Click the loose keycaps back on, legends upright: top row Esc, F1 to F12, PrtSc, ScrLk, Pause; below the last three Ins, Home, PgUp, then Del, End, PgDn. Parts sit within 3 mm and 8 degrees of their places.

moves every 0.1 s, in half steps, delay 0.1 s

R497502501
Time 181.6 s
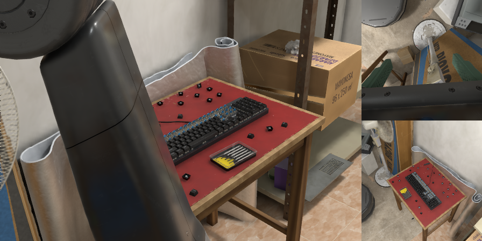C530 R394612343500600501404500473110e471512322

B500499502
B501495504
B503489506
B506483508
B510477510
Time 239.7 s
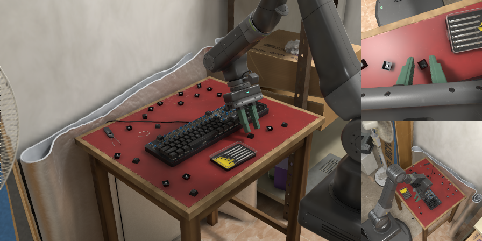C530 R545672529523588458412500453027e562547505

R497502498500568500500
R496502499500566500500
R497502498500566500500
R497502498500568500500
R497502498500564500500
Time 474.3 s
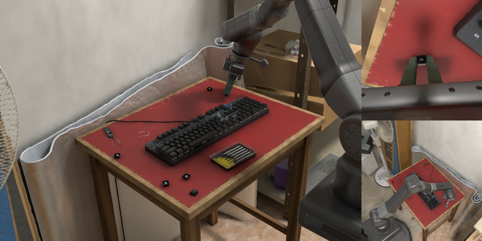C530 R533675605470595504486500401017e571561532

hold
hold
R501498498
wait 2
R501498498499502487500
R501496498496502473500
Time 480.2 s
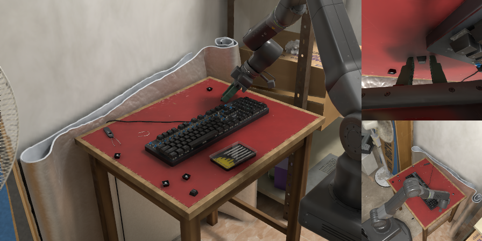C530 R529676595441581509485500401027e577556529

R501492496490500443500
R501494498490500436500
R503496499490500431500
R504498498490500431500
R504500498490500431500
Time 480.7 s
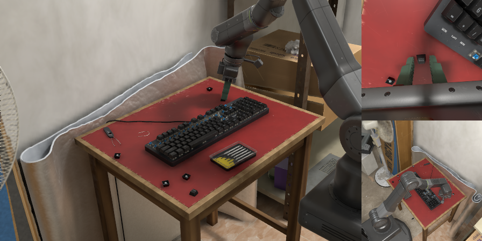C530 R530674595492600501485500401027e561561526

R504502498489500433500
R504506498490500438500
R504508498493500452500
R502508497495500468500
R502504497497500483500
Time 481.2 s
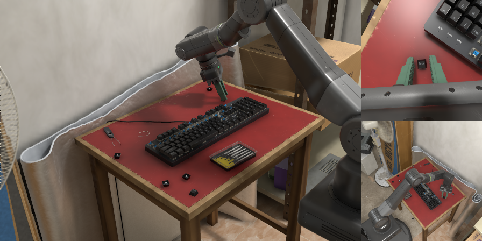C530 R530676595543590493484500401027e546578531

hold
hold
hold
R501490498500506500500
R501480498500516500500
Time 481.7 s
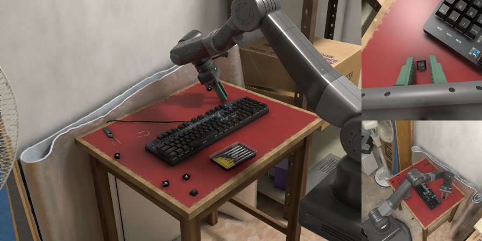C530 R531675595548588492483500402027e545579531

R499478497500536500500
R498484496500554500500
R497492498499566502500
R497494498499568502500
R499496497500568500500
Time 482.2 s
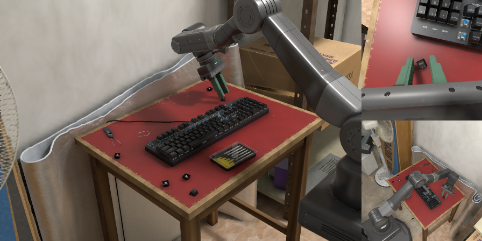C530 R530672594538588470439500421027e548583537

R498496496500570500500
R498498496500570500500
R496498495500570500500
R496500495499570502500
R498500496499568502500
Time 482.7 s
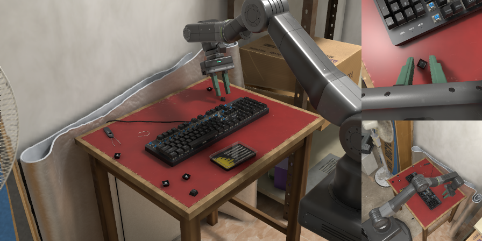C530 R529672594516588455405500468027e553584541

R498506496500564500500
R497510498500556500500
R497514498500538500500
R501512498500518500500
R499508497
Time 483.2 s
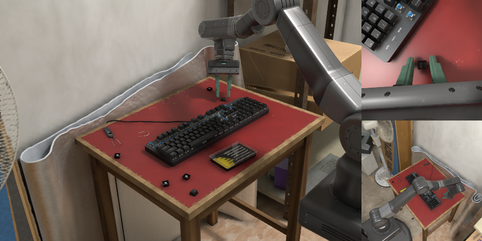C530 R528675593493588452401500516027e560580543

hold
hold
R501498498
R501498498500500500485
hold
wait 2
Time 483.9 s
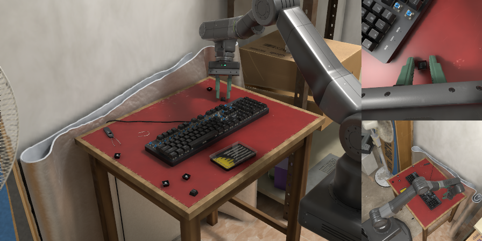C530 R528676593493588452401500516015e560580543

hold
R501492498
R499484497502498501500
R500476493502488501500
R500472486500474500500
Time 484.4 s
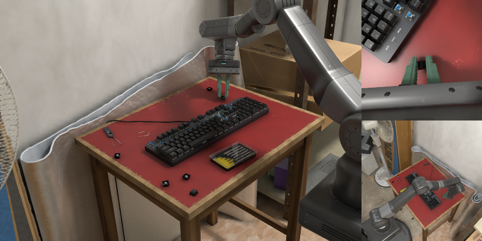C530 R528673593494588453401500512015e560579542

R500470478500454500500
R499470473500440500500
R498472470501434498500
R499476468501432498500
R499480468500432500500
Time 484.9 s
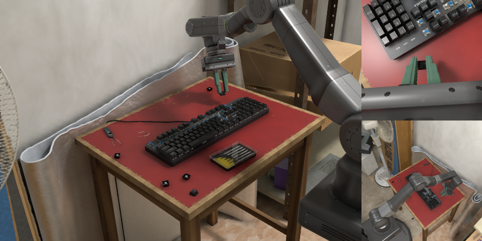C530 R528666586519588456408500460015e554576535

R499484468500432500500
R500486471500432500500
R500488471500432500500
R500490471501434498500
R499490468501434498500
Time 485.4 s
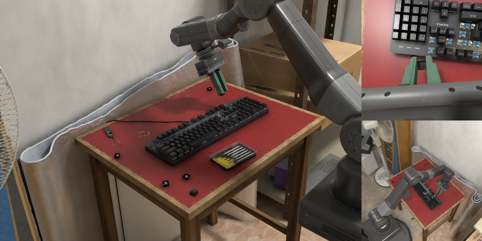C530 R528662579541588475449500414015e548569524

R499492468500432500500
R501494469500432500500
R500496471502432501500
R500498471502434501500
R500500471500434500500
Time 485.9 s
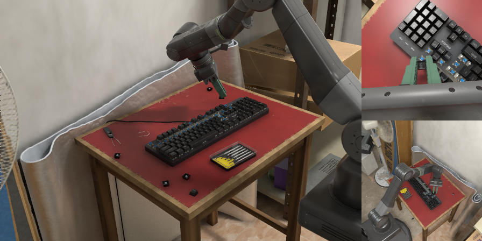C530 R527661571548588505510500400015e549558510

R500502471500434500500
R500508471500434500500
R500514471502436501500
R501518477502450501500
R503518485500468500500
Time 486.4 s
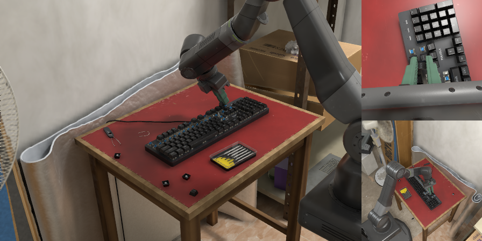C530 R527664564538587530562500422015e552550499

R502512494500486500500
R501504498500496500500
hold
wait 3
R502498501
hold
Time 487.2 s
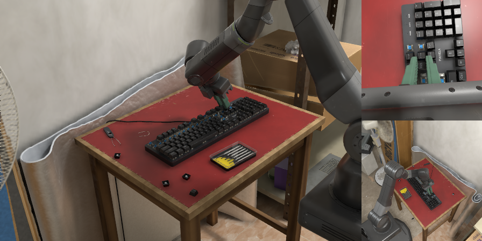C530 R527666563536587533567500426015e552550499

hold
R503498499
hold
R503500499
R501506498
R501510498
R503510499
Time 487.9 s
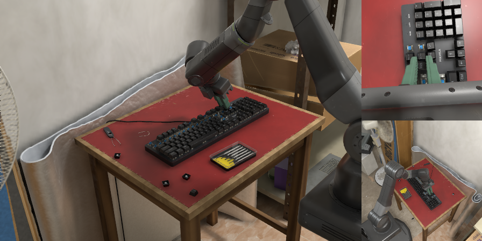C530 R527667563536587533567500426015e552551499

R503508499
R501506498
R501502498
hold
hold
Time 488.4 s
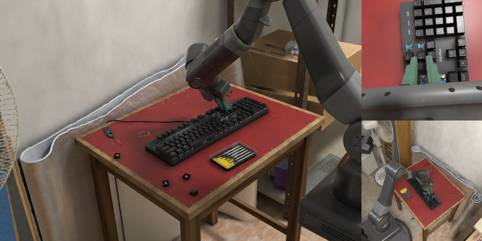C530 R527669563536587533567500426015e551551499

hold
R503500499500498500503
hold
R501496498
R500494500
R502492501
R503492499
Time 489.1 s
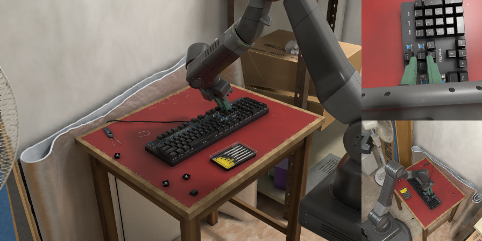C530 R527668563536587533568500427018e552551499

R503492499
hold
R500498500
hold
hold
R501498498500500500482
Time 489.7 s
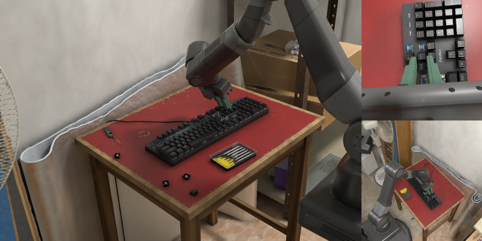C530 R527667563536587533568500427018e552551499

hold
hold
hold
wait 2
R503502499
R503506499
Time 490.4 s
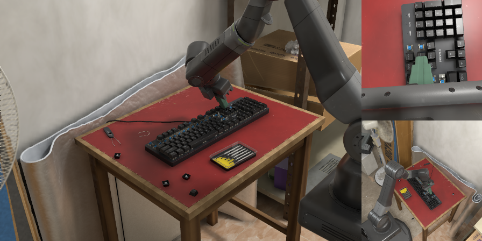C530 R527667563536587533568500427000e552551499

R501514498
R500520500
R500520500
R500524500499500502500
R500518500
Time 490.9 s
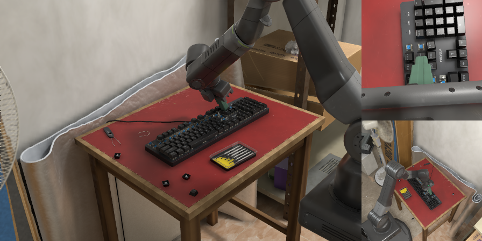C530 R527669563536587533568500427000e551552500

R500508500
R500496500
R500486500
R501480498
hold
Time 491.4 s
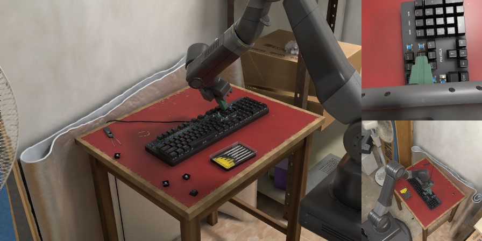C530 R527668564536588533568500427000e552551499

hold
hold
R500494514496514507527
R495490533490528515500
R492492552483542525500
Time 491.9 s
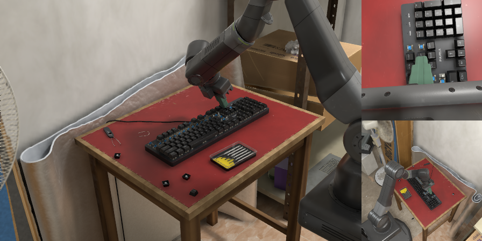C530 R527666565535590528563500422000e553551502

R491494564481554533500
R490496570483560537500
R488498572486560539500
R490500570492560541500
R490500570497560541500
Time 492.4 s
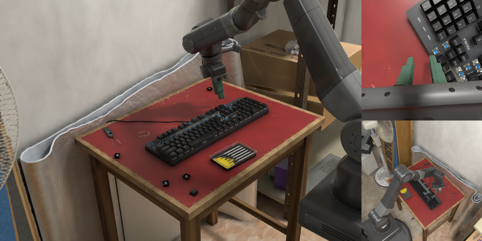C530 R524666583511599502517500401027e558556517

R488502569502560540500
R490504570507560540500
R490506570510560540500
R490508570515560539500
R488510569519560537500
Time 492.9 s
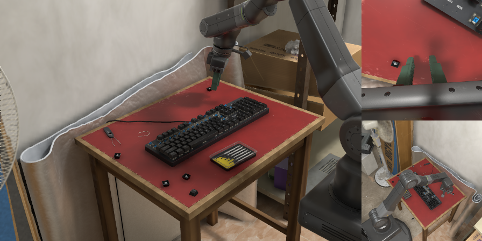C530 R521667602476597510461500408027e565558525

R490512565521558533500
R491512554521548526500
R495512537518534517500
R495508518511518509500
hold
